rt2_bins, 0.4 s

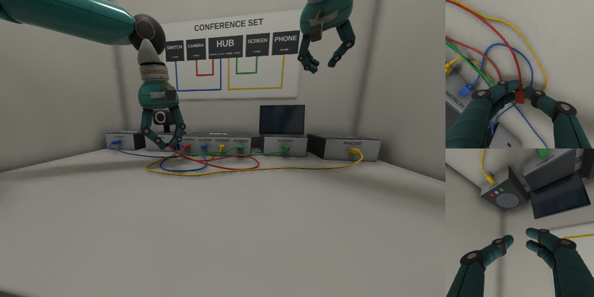R 682 13 1121, 77 -13 -63, 17 99 0, 20, tips 0 -19 145, 12 18 147, -12 18 147. L 451 351 916, 13 -1 -99, -90 42 -12, 9, tips 0 15 145, 12 -7 146, -12 -13 146. Base. Head 28 12. Camera 180 44 983, 86 46 -21, 47 -88 0

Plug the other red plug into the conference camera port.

0 128 128 128 128 128 128 215 128 128 128 128 128 128 128 128 128 146 202 124 140 122 48 255 128 128 128 128 128 128 128 128 128 128 128 128 128 128
